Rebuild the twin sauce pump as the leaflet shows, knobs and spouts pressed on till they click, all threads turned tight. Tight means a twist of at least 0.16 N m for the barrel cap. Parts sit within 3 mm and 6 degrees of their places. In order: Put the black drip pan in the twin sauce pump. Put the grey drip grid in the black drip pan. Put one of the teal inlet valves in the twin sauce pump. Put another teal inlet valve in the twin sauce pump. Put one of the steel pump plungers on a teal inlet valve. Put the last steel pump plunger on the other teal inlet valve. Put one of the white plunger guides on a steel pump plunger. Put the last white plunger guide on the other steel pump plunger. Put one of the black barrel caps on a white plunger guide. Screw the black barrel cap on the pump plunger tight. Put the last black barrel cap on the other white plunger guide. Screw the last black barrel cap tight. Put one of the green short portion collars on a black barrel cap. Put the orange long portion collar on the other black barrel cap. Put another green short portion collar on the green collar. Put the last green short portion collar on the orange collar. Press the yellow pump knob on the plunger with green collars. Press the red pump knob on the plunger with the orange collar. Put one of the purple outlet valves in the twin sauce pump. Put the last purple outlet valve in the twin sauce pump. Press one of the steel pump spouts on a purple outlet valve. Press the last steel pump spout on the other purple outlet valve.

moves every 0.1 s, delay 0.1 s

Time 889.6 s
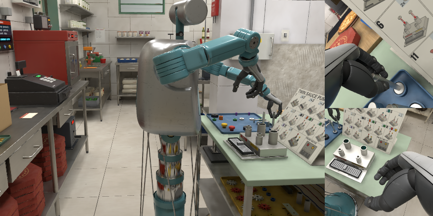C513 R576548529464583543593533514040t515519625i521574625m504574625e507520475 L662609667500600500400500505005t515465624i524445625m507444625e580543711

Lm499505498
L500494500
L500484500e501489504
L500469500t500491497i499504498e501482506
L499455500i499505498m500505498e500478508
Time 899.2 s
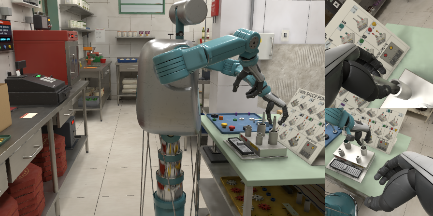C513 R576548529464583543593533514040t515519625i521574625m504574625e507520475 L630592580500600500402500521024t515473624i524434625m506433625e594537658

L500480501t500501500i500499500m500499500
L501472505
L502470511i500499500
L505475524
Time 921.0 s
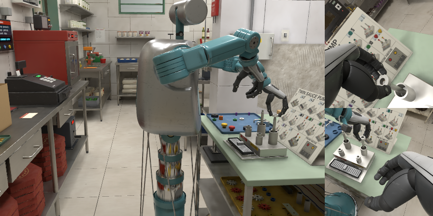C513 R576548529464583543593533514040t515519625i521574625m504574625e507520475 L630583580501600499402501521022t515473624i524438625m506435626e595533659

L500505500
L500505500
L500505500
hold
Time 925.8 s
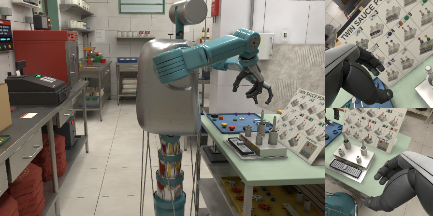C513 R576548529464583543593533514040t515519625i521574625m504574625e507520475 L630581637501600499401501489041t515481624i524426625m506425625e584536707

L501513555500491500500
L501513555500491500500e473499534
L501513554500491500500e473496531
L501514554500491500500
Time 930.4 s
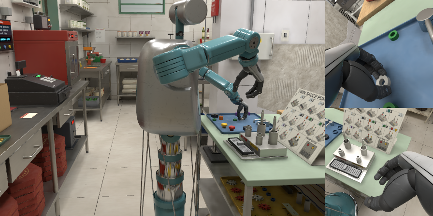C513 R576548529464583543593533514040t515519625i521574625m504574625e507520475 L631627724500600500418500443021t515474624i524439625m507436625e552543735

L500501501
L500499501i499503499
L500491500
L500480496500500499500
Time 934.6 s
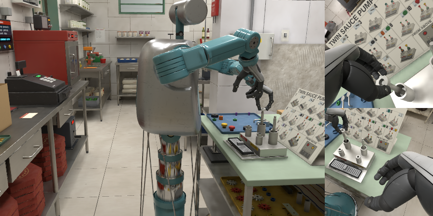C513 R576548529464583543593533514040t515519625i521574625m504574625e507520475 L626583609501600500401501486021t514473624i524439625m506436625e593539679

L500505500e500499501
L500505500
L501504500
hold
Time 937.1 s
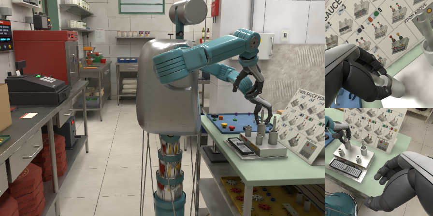C513 R576548529464583543593533514040t515519625i521574625m504574625e507520475 L625601609501600499401501486026t514476625i524436625m506434625e591548679

Lt500506500i500491500m500491500
Lt501502500i500493500m500495500
hold
hold
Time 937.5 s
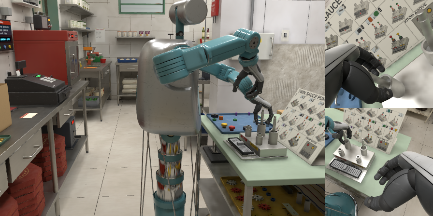C513 R576548529464583543593533514040t515519625i521574625m504574625e507520475 L626601609501600499401501486037t515479625i524427625m506427625e591548679

hold
L500490500t500505500i500495500m501496500e503492501
L500478501t500510500i500490500m501490500e505486502
L500464502t500512500i500489500m500489500e506481503
L500455504t500508500e506477505
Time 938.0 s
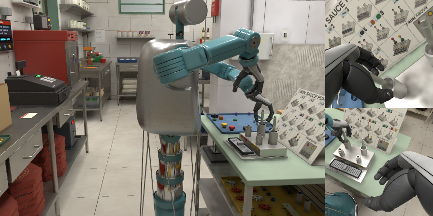C513 R576548529464583543593533514040t515519625i521574625m504574625e507520475 L626594609501600499401501486051t515486625i524420626m507420625e592543680

L500456512500499500500
L500465523500497501500m500499500
L500482535500496501500
L500498544500496501500
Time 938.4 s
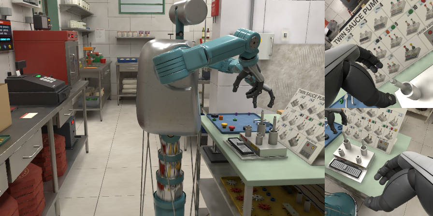C513 R576548529464583543593533514040t515519625i521574625m504574625e507520475 L626578616501600499401501483061t515492625i524415626m506415625e593536688

L500513547501495500500
L500523547501495500500e482507539
L500529545500496501500e480507536
L501531543500496501500
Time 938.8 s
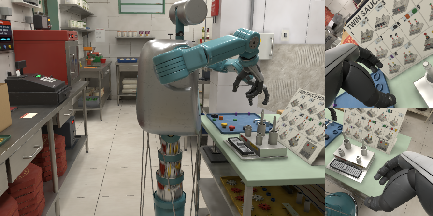C513 R576548529464583543593533514040t515519625i521574625m504574625e507520475 L626584636501600500403501477062t515492625i524415626m506415625e585539705

L500533542500496500500
L500533542501496500500
L500534542501496500500
L500534540500496500500
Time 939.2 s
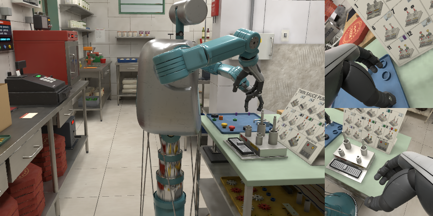C513 R576548529464583543593533514040t515519625i521574625m504574625e507520475 L626598655500600500404500471062t515492625i524415626m506415625e575543717

L500533534500496500500e481505518
L500530528500497500500e486503512
L500524518500498500500
L500516509
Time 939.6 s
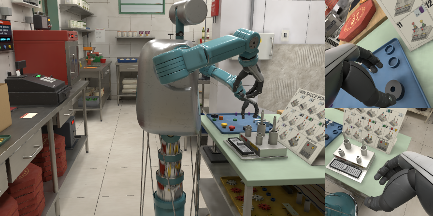C513 R576548529464583543593533514040t515519625i521574625m504574625e507520475 L626611668500600500406500466062t515492625i524415626m506415625e568546723

L499508503
hold
L500500500
hold
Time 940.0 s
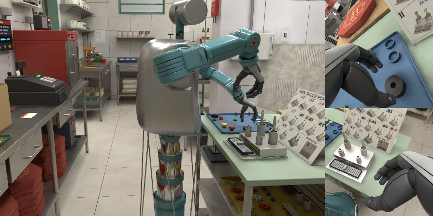C513 R576548529464583543593533514040t515519625i521574625m504574625e507520475 L625615670500600500406500466062t515492625i524415626m506415625e567546723

L500502500
L501509499
L501518499
L500523500
L500523500
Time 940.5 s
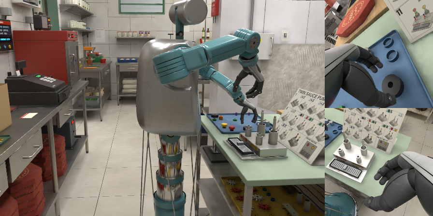C513 R576548529464583543593533514040t515519625i521574625m504574625e507520475 L626620669500600500406500466062t515492625i524415626m506415625e567550722

L500518500
L500512500
L500506500
hold
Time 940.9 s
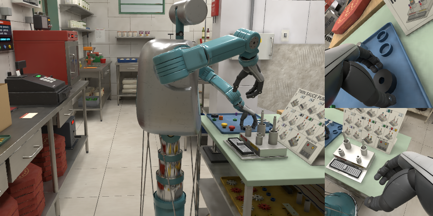C513 R576548529464583543593533514040t515519625i521574625m504574625e507520475 L626627669500600500406500466062t515492625i524415626m506415625e567552720

hold
Lt500498500i500502500m500503500
Lt500495500i500505500m500505500
Lm500505500
Lt500496500i500505500m500505500
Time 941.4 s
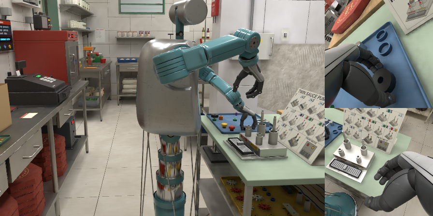C513 R576548529464583543593533514040t515519625i521574625m504574625e507520475 L626627669500600500406500466054t515488625i524419626m506419625e567552720

Lt500496500i500505500m500505500
Lt500496500i500505500m500505500
Lt500496500i500505500m500505500
Lt500501500i500506500m500501500
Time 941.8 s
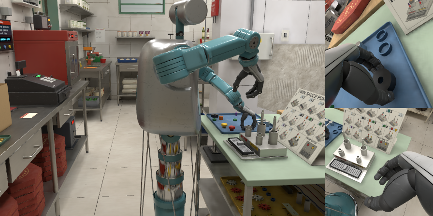C513 R576548529464583543593533514040t515519625i521574625m504574625e507520475 L626627669500600500406500466046t515485625i524425626m506424626e567552720

Lt500499500i500501500m500501500
Lt500494499i500501499m500502499
Lt501488498i499502499m500504498
Lt501488498i499504499m500505498
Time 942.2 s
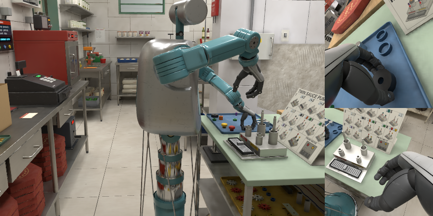C513 R576548529464583543593533514040t515519625i521574625m504574625e507520475 L626627669500600500406500466044t515484624i524425625m506425625e567552720

Li499505500
Li499506499m500507499
hold
Lm500506499
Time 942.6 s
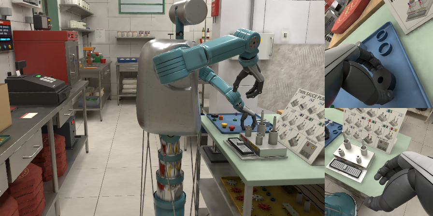C513 R576548529464583543593533514040t515519625i521574625m504574625e507520475 L626627669500600500406500466043t515484624i524426625m506425625e567552720

hold
L500498500
L500489499
L500478498e503488504
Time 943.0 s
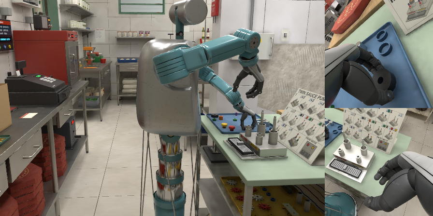C513 R576548529464583543593533514040t515519625i521574625m504574625e507520475 L626625669500600500406500466043t515484624i523426625m506426625e567552721

L501465491
L501456483
L501454473
L501457465e523488482
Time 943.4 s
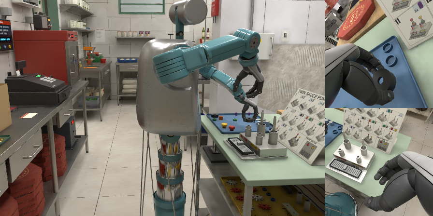C513 R576548529464583543593533514040t515519625i521574625m504574625e507520475 L626608662501600500406501466043t515484624i523426625m506426625e571546720

L502461459500501501500e527489474
L502464457e528491469
L502467455e527492464
L502469454e526492460
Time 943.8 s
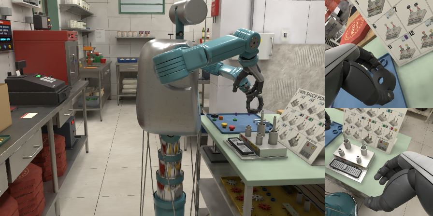C513 R576548529464583543593533514040t515519625i521574625m504574625e507520475 L627592644500600500406500467043t515484624i523426625m506426625e583542707

L502471453e524491457
L502473451500501500500e521490455
L503473450e518487454
L502474450500501500500e517475453
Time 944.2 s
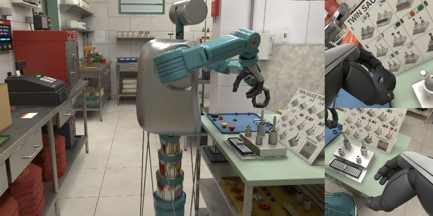C513 R576548529464583543593533514040t515519625i521574625m504574625e507520475 L628580624500600500405500467043t515484624i523426625m506426625e592537688

L502477450t499489499i500505500e514464453
L502478449e509460451
L502481448e503471449
L502485447500501499500e498489447
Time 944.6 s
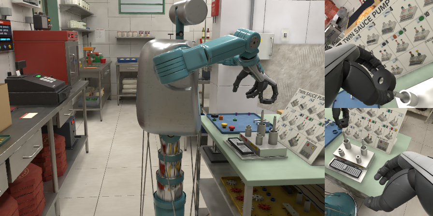C513 R576548529464583543593533514040t515519625i521574625m504574625e507520475 L629571602500600501405500468043t514484624i524426626m506425625e596523666

L503493448
L502503453499501500500
L502516466
L501526480
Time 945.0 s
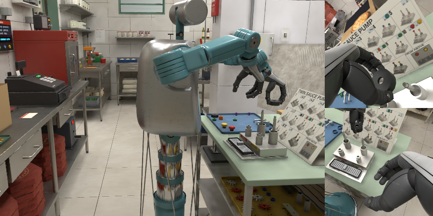C513 R576548529464583543593533514040t515519625i521574625m504574625e507520475 L629572582499600500405499469043t514484624i524426626m506425625e593524647

L501524492t502489499
L500517498
L500509500
hold
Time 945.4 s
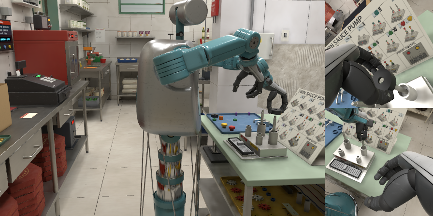C513 R576548529464583543593533514040t515519625i521574625m504574625e507520475 L630579580500600500405500469043t515484624i524426626m506425625e592529644

hold
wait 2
L501502501499500499500
L501504501498500498500
L500505501
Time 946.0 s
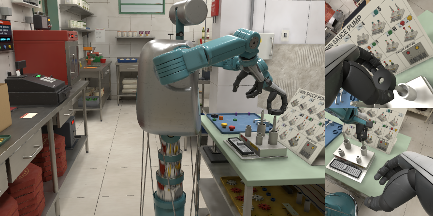C513 R576548529464583543593533514040t515519625i521574625m504574625e507520475 L630580580501600499405500469043t515484624i524426626m506425625e592529646

L500505500
L500505500
L500505500
L500505500
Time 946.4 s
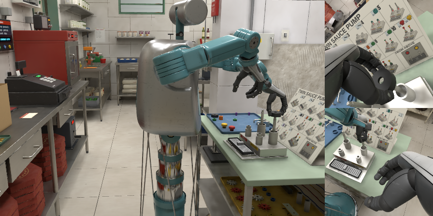C513 R576548529464583543593533514040t515519625i521574625m504574625e507520475 L630582580502600498405501469043t515484624i524426626m506425625e592531646

L500505500
L500505500
L500505500
L501504500
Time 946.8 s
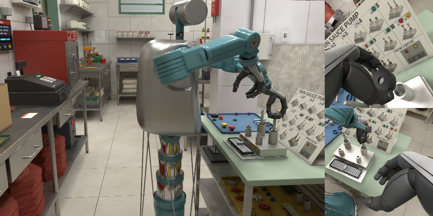C513 R576548529464583543593533514040t515519625i521574625m504574625e507520475 L630584580501600498405501469043t515484624i524426626m506425625e592532646

L500503500
L500502500
hold
hold
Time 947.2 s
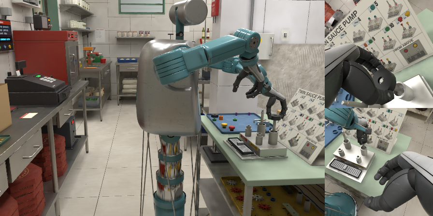C513 R576548529464583543593533514040t515519625i521574625m504574625e507520475 L630586580502600498405501469043t515484624i524426626m506425625e592532645

hold
L500508500
L499517500
L499523500
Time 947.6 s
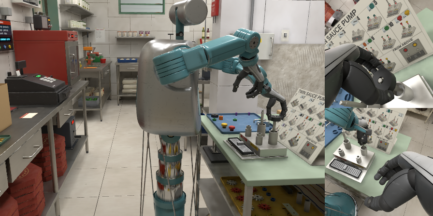C513 R576548529464583543593533514040t515519625i521574625m504574625e507520475 L630590580501600498405501469043t515484624i524426626m506425625e591534645

L500525500e495518498
L500524500e494518498
L499519500e494517498
L500513500500500500500e495514499
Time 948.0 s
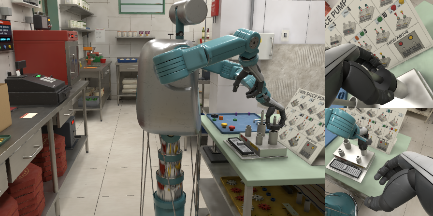C513 R576548529464583543593533514040t515519625i521574625m504574625e507520475 L630599580501600498405501469043t515484624i524426626m506425625e589542645

L500509500e497511499
hold
L500501500
hold
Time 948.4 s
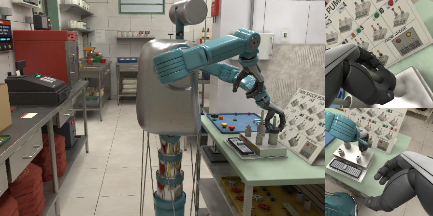C513 R576548529464583543593533514040t515519625i521574625m504574625e507520475 L630601580501600498405501469043t515484624i524426626m506425625e588544644

hold
L500500500500521500500
L500501500500541500500e510505540
L500500500500550499500
L500500500501550499500
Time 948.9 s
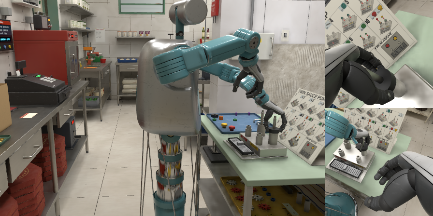C513 R576548529464583543593533514040t515519625i521574625m504574625e507520475 L630601580501600498401501516043t516484624i524426626m506426625e591545657

L500501500501550499500
L500501501500550500500
L500500501500546500500
L500500501500541500500t499490499i499506499
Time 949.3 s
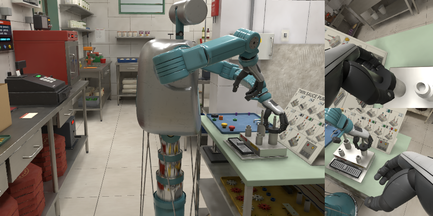C513 R576548529464583543593533514040t515519625i521574625m504574625e507520475 L629601580501600499436502577043t516484625i524426626m506425625e593542669

L501500500500538499500
L501500501500537499500
L502500501500536500500m500505499
L502500501501537500500t499495499i500503499m500502499
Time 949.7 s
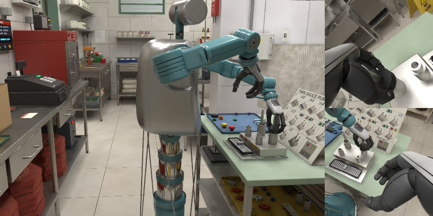C513 R576548529464583543593533514040t515519625i521574625m504574625e507520475 L630601580501600499486502599043t516484625i524425626m506425625e593542666

L502500501501539500500t499500500i500501500m500500499
L501500500500537500500t499501500i500499500m500499500
L499501500499523501500t499502500i499500500m500499500
L499501500500504500500t500503500i500499500m500498500
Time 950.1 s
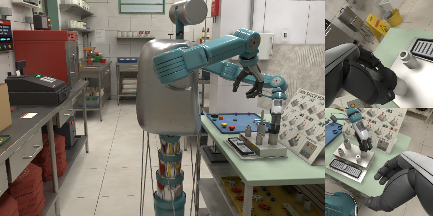C513 R576548529464583543593533514040t515519625i521574625m504574625e507520475 L630601580501600498533502594047t516485625i524423626m506424625e591543652

L501501501501483500500t500504500i500497500m500496500e505499523
L501501501500468500500t499505500i500494500m500495500
L500501501499462501500t499502500e507491538
L499500499499463501500t499500500
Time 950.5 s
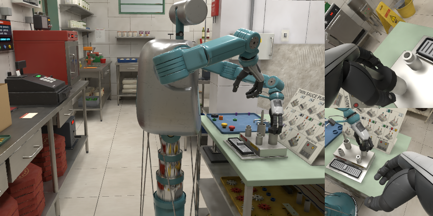C513 R576548529464583543593533514040t515519625i521574625m504574625e507520475 L630602581502600499496501600056t516490625i524418626m506419625e593541664

L498499499499464501500i500500499e503490517
L497500499499464501500e499506512
L499500500499461501500t500499500i500501500
L501500500499458501500
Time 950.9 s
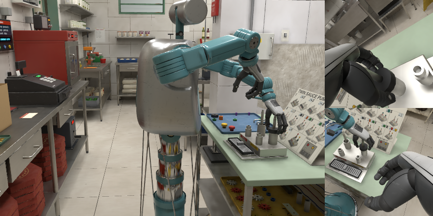C513 R576548529464583543593533514040t515519625i521574625m504574625e507520475 L629602581501600499445501583056t515489625i524418625m506418625e594541669

L502499499499454500500
L501499499499449500500
L501499499499445500500
L500500500500444501500
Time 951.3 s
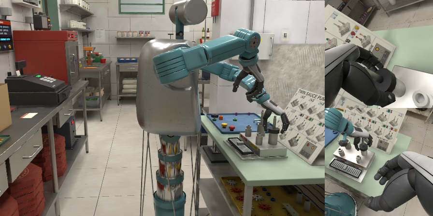C513 R576548529464583543593533514040t515519625i521574625m504574625e507520475 L630601580501600498403501526055t515488625i524418626m506418625e591546660

L500501500500444501500t500496500i500505500m500505500
L500500500500444501500e482501444
L498500500501459501500t500495500i500505500m500505500
L498500500501481500500t500501500i500506500m500505500
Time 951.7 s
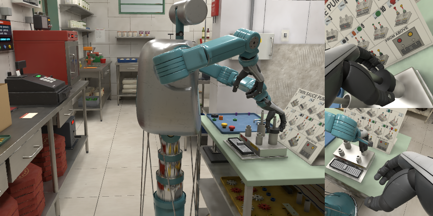C513 R576548529464583543593533514040t515519625i521574625m504574625e507520475 L630601580501600498411500454047t515486625i524423626m506423625e585548640

L500501501501509500500i500506500m500505500
L500501501501535499500i500506500m501500500
L500501500501550499500t500495499i499502499m500501499e517498550
L499500500501555500500t500489499i499502499m500502499
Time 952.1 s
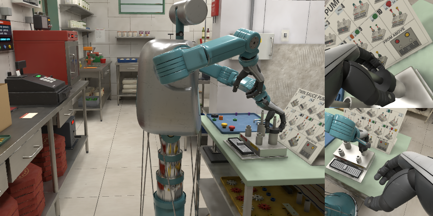C513 R576548529464583543593533514040t515519625i521574625m504574625e507520475 L630602580502600498400502491046t515487625i524427626m506425625e589548651

L499500500501556500500t501487499i499504499m500504499e512491547
L500500501500555500500t500489499i500506499m500504499
L500500501500551500500i500508499m500506499e506487530
L500500501500545500500t499490499e506482518
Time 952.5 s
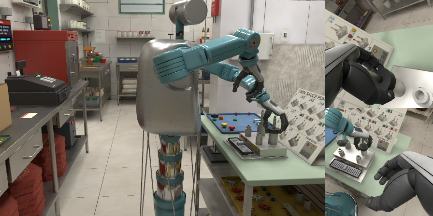C513 R576548529464583543593533514040t515519625i521574625m504574625e507520475 L630602580501600499424501565043t516484624i524426625m506425625e593544667

L501500501500541500500
L501500501500538500500
L502500501500536500500
L502500501500535500500t499491499i499507499m500505499
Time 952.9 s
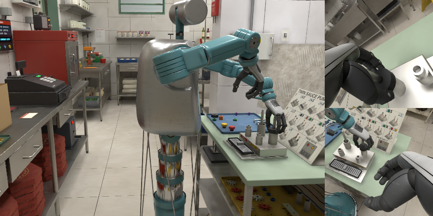C513 R576548529464583543593533514040t515519625i521574625m504574625e507520475 L629602580501600499472501596043t516484625i525426626m506425625e594541668

L502499501500536500500t499496500i499503500m500502500
L502499501500538500500t499500500i500499500m500499500
L502500501500538500500t499501500m500499500
L500501500500525500500t499502500i500499500m500498500
